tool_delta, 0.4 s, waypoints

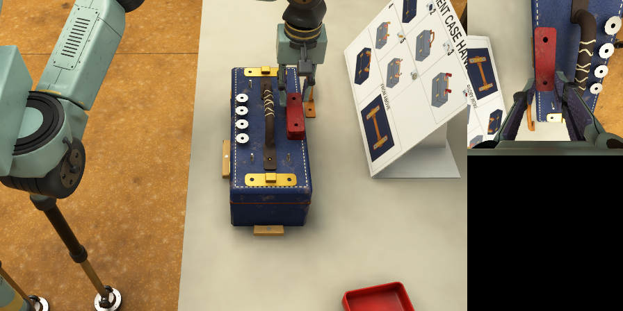R 113 662 683, 0 100 0, -100 0 1, 31. Base. Camera 1639, -1 78 62, 100 1 0

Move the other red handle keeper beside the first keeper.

R500500505500500500497 B500500500
